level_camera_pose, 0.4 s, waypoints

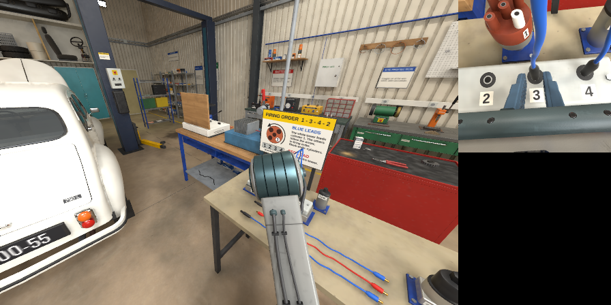R 301 531 663, 48 71 52, 73 0 -68, 23. Base. Camera 655, 0 43 90, 100 0 0
R575633416548571552573500432023 B500500500

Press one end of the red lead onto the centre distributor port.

R573629413548571552573501432023
